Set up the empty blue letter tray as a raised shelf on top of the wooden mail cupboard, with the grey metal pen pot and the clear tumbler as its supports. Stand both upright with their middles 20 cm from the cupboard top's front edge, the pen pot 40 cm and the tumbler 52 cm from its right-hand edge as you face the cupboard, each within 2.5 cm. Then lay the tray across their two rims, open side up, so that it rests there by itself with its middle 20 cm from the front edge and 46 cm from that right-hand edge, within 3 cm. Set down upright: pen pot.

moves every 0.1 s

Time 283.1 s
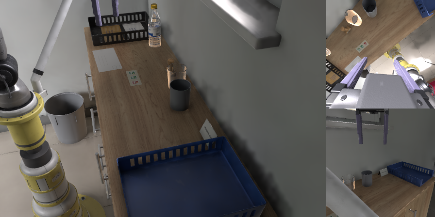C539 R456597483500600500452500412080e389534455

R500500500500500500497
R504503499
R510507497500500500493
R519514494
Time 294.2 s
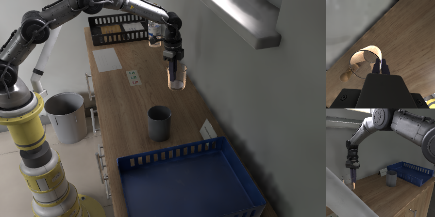C539 R511665498503600504452505413004e446575473

R491483482
R482486469
R478491460
R475497456
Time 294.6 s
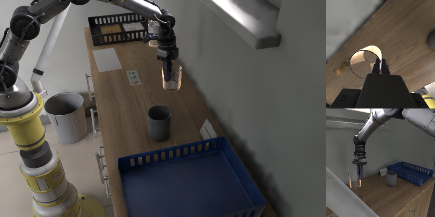C539 R505660485503600505452506413004e439565466

R474500454
R474499454
R474500454
R475502456
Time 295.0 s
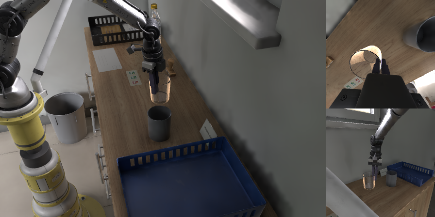C539 R493660465503600505452506413004e431557455

R480508465
R486513476
R493513487
R498510496
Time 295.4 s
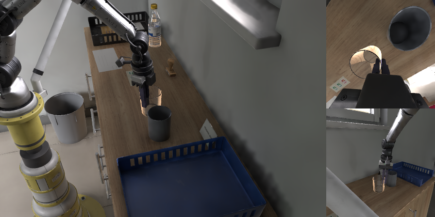C539 R486665453503600504452505413004e428555449

R500505500
hold
hold
R500500500500500501518
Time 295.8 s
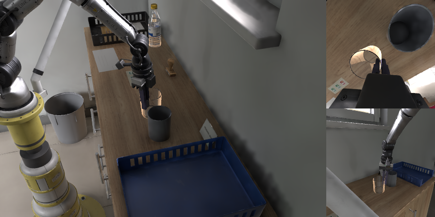C539 R486666453503600504452505413004e429556449

hold
R500501500500500500500
hold
hold
hold
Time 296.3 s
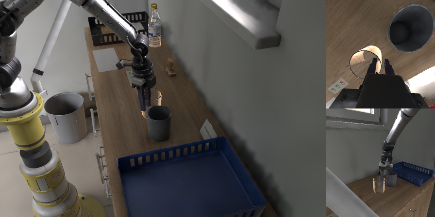C539 R486666453503600504452505413022e429556449

R500492500
R500484500
R499475499500498500500
R500469497500496500500
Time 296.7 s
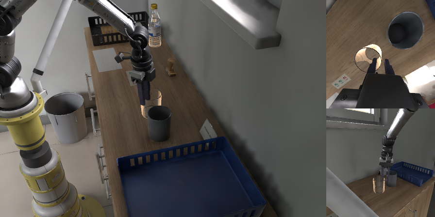C539 R486658453503600504454505412022e426553449

R503471491499494500500
R508478483499492500503
R513486472499489501500
R518493464498486501503
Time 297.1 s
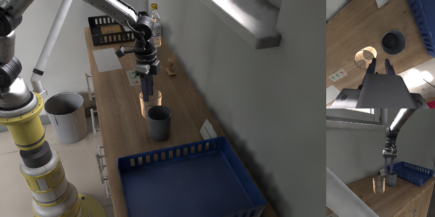C539 R490649443501600503467504406028e425551446

R520498462497484500500
R520500462497484500503
R519501463498484500500
R520500463498483500503
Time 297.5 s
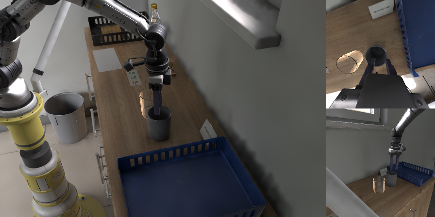C539 R499649426501600500492500400034e432557439

R520500463497483500500
R520501462497484500500
R520503461498485500500
R519506463498486500500
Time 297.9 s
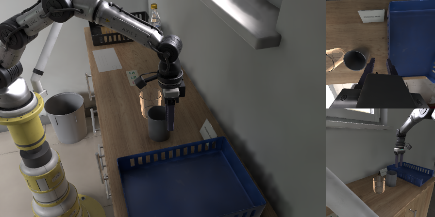C539 R508650409501600497516497401034e440565430

R515514472498488500500
R510522482498491500500
R505521491499495499500
R501515497
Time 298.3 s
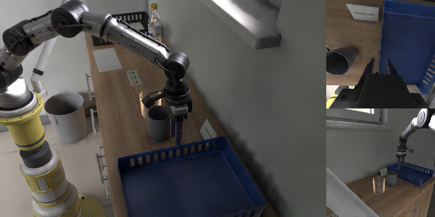C539 R512658402501600496527496404034e445573426

R500508500
hold
hold
hold
R500505501
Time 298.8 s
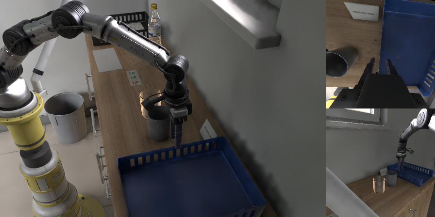C539 R512659402502600496527495404034e445573426

R499512502
R499520501
R500525500
R500527499
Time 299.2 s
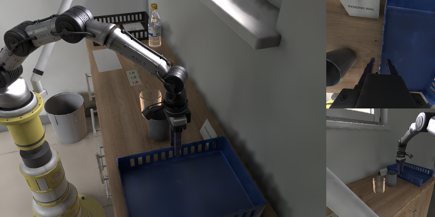C539 R512669402502600496527495404034e447576425

R500525499500500500492
R500519499
R501512499
R500506499
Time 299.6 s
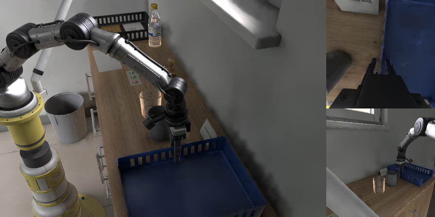C539 R512676402501600496527495404026e449581424

R500502500
hold
R500500500500500500474
hold
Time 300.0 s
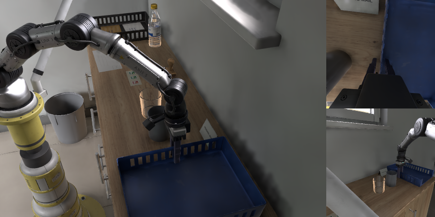C539 R512677402502600496527495404017e449581424

hold
hold
hold
hold
R500492500
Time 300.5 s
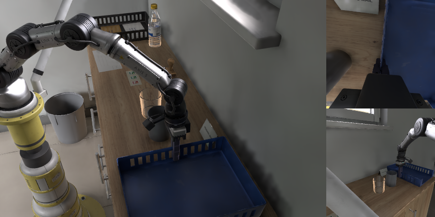C539 R512676402501600496527496404003e449581424

R500483500
R502470499
R501459500
R500453502498499499500
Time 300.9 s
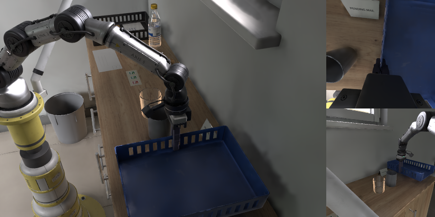C539 R511662402501600497527497404003e446576425

R499455506
R495463517498500500500
R491472530
R487483540498500499500
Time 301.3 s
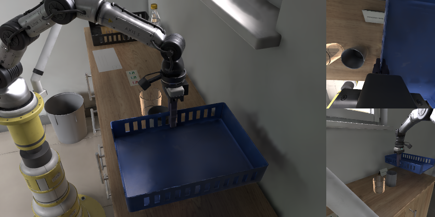C539 R509649410501600496527496404003e441566431

R485491546497500499500
R484496549
R483498550498499499500
R483499550498500499500
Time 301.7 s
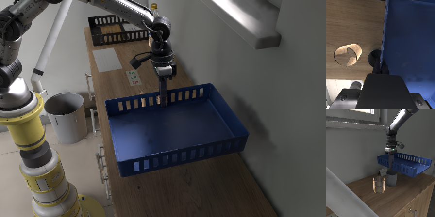C539 R501646435502600493527493404003e433557442

R484499550498500500500
R484499550498500500500
R483499550
R484499550
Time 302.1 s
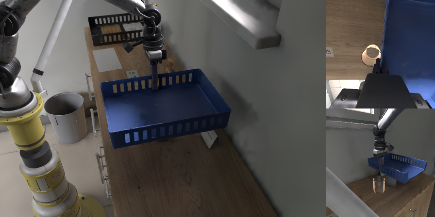C539 R494646457502600492527491404003e427553453

R484500548499499499500
R485504543
R488507536499500500500
R493511524
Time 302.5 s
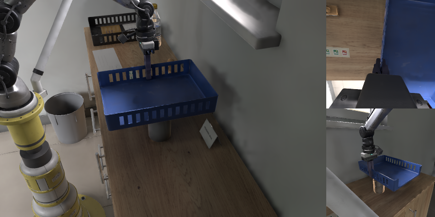C539 R488649475503600491527491404003e424552462

R497512511
R499507503
hold
hold
R500498500498500499500
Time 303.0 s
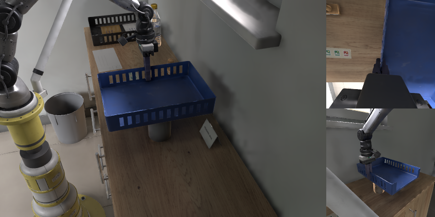C539 R487652477502600492527491404003e425553464

hold
R500500499
R500503499
R500504500
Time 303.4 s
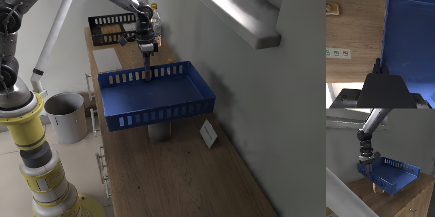C539 R487652477503600491527491404003e425554464

R500504500498500500500
hold
R500500500
hold
hold
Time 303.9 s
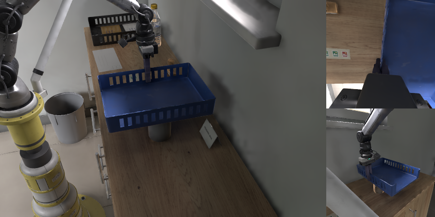C539 R487654477503600491527490404003e426554464

R500500499500500500527
hold
hold
hold
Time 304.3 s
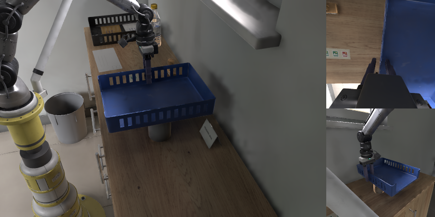C539 R488654477503600491527491404030e426554464

hold
hold
R500497501
R500490501
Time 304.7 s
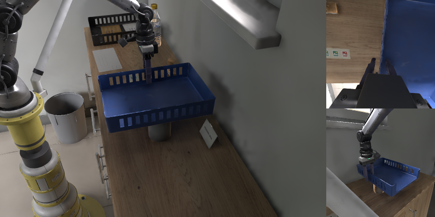C539 R487653477502600490527490404030e426554464

R500480502
R499470503
R497464502500500500516
R494461499
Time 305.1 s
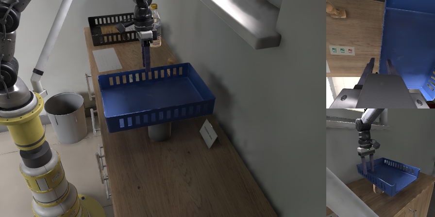C539 R486639478503600491527490404042e421550463

R489462495500500500535
R485467490
R485476489500500500520
R489483492
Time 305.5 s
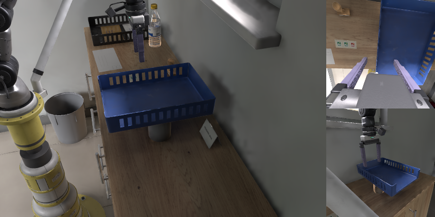C539 R480626474503600491527490404080e412544460

R493490495
hold
R500500499
hold
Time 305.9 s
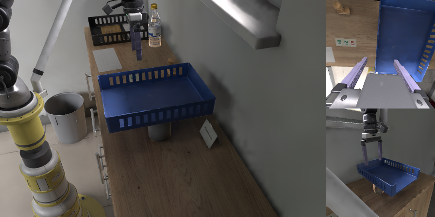C539 R479624473503600491527490404080e410542459

hold
hold
hold
hold
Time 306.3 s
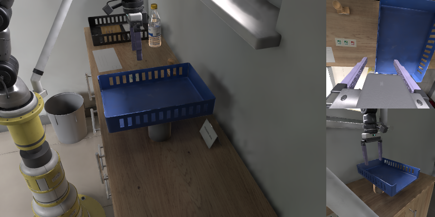C539 R479624473503600491527490404080e410542459

hold
hold
hold
hold
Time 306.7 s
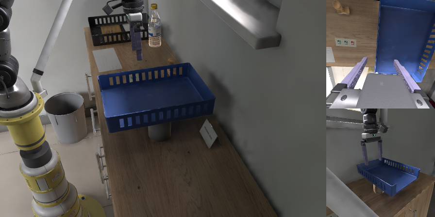C539 R479624473503600491527490404080e410542459

done
